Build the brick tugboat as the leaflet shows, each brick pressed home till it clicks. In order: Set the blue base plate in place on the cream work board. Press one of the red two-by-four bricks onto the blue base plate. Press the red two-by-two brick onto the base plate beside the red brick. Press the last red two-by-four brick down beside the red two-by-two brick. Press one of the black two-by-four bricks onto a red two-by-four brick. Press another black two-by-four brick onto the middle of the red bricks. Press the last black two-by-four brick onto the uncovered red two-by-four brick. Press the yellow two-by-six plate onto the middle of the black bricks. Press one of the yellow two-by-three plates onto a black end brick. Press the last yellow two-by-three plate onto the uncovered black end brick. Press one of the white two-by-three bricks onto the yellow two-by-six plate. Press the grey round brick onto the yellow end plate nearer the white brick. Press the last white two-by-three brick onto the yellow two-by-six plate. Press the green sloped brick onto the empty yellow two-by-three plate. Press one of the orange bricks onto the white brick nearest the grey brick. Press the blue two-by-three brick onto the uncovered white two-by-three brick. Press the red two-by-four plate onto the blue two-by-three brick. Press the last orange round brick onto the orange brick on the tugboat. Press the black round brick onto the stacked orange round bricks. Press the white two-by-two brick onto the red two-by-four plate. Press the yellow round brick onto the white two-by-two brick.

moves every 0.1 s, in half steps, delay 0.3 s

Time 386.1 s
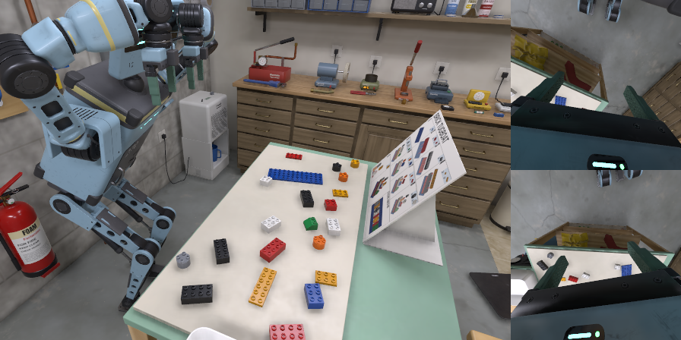C531 R438563446500600500508500600110e380535402 L447572515500600499508501600110e442547586

hold
R500494500 L500494500e513510494
R498480499e504488495 L498480499e530520481
R497464501e504474495 L498464499e527508478
R498452499501500498500e503464499 L498452499501500498500e509480486
R498444499e501460503 L497444501e494458493
R498452499e501460503 L497452501e490456498
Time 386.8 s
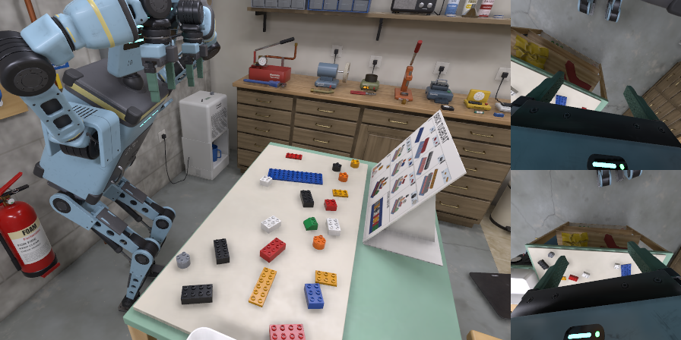C531 R437559447500600500508500600110e381532401 L446567515500600499508501600110e447549583

R500460500e501462503 L500460500e493460502
R504464501e504462501 L504464500e495462502
R504470501499500502500e503462499 L504472500499500502500e497464503
R504488500e503474497 L503488499e500480504
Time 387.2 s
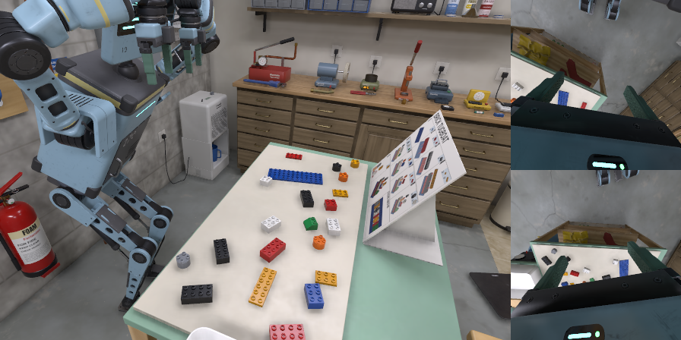C531 R437548446501600500508500600110e381524402 L446557515501600499508500600110e445540582

hold
hold
L500498500
hold
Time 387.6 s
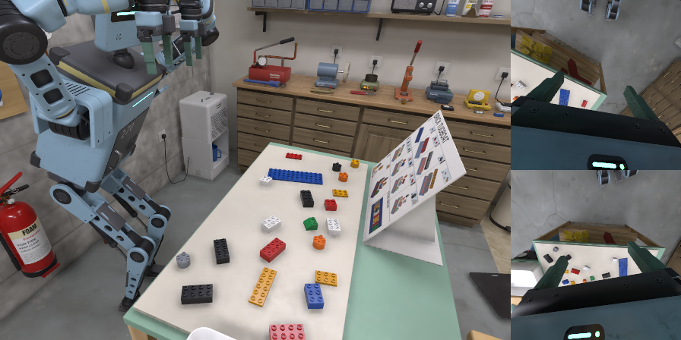C531 R438545447500600499508500600110e382518401 L447553515500600499508501600110e445535583

hold
hold
R497498497500502500500
R494498493502506501500
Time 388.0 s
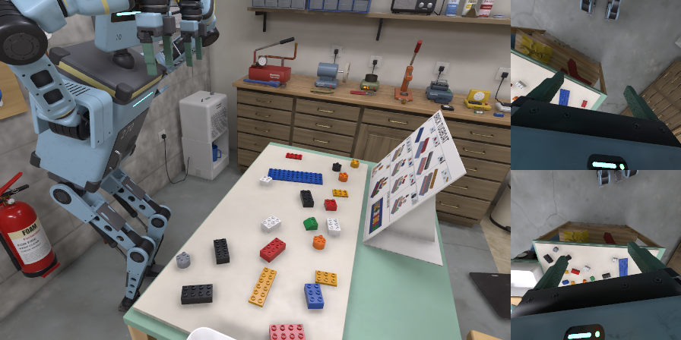C531 R438544447500600500508500600110e382518401 L447553515500600499508501600110e445535583

R490496492504510500500
R487496489504512500500
R484496486506516500500e477502492
R483494483506520500500e471502491
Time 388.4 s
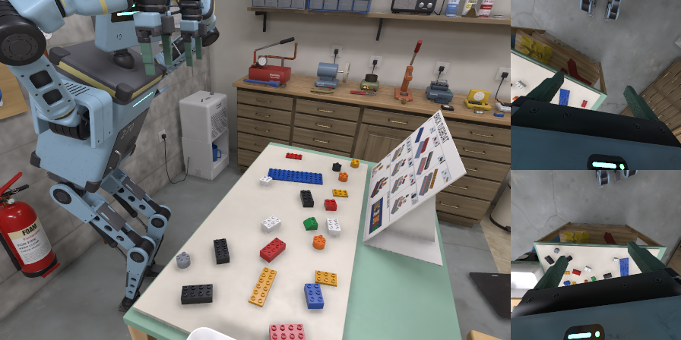C531 R437544445500600501512499599110e380519400 L447553515500600499508501600110e445535583

R480494480508522501500e468506488
R474494478510524502500e465510485
R472494477512526502500e462512482
R469494476514528503500e460514481
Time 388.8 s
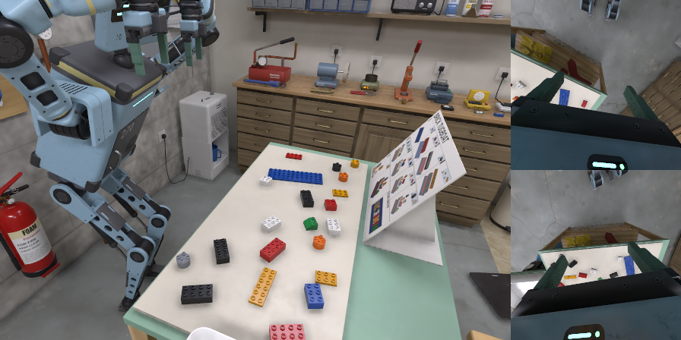C531 R433543442501600506526494596110e375520398 L447553515500600499508501600110e445535583

R467496475516530504500e456518480
R465498474518532504500e455522479
R462498475519534505500e455526477
R462498477521534508500e456532475
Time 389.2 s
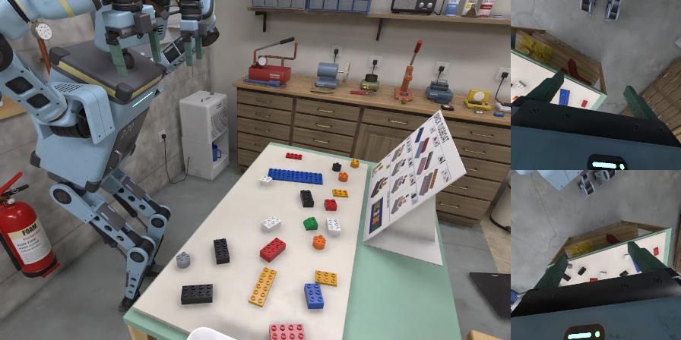C531 R426542436501599516546485587110e366523393 L447553515500600499508501600110e445535583

R462500477524534509500e458536476
R462504477526534512500e457542473
R462506475527534512500e459546472
R465510474529534515500e464552472
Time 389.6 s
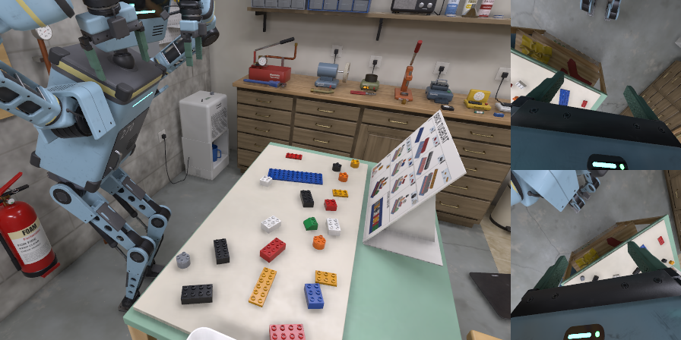C531 R418542431502595532568475569110e356530388 L447553515500600499508501600110e445535583

R471514474528534517500e471558470
R477520475527532519500e478564468
R484526473528532521500e485570467
R493534472528532523500e495574466
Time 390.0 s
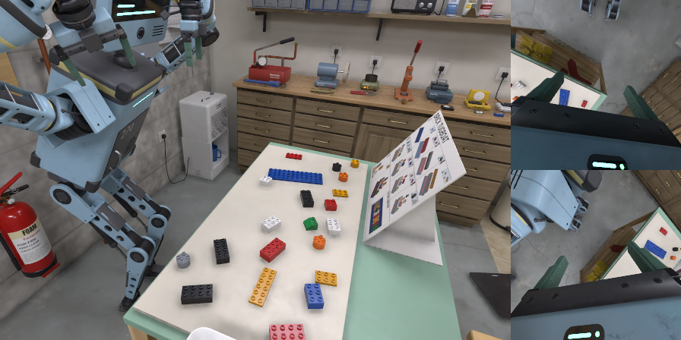C531 R411544425503586551586472543110e348541381 L447553515500600499508501600110e445535583

R503540474524530526500e508578467
R517546478521528529500e523578468
R526552486518526532500e536578471
R534554495515522533500e548574475
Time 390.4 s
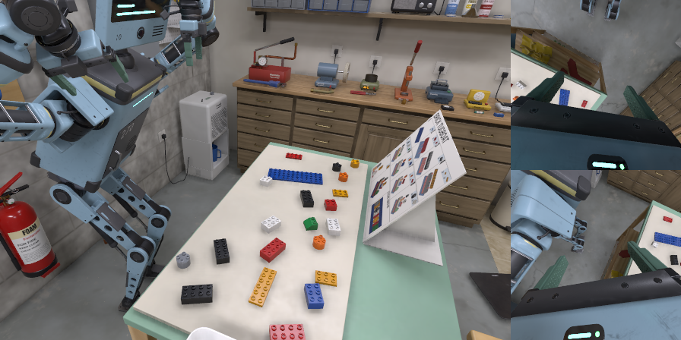C531 R409551419504574567597481516110e347558374 L446553515500600499508501600110e445535583

R540554508510520536500e559568479
R544550520506516536500e570556483
R548546533501514537500e578552491
R549542541497512537500e584540497 Le500500500
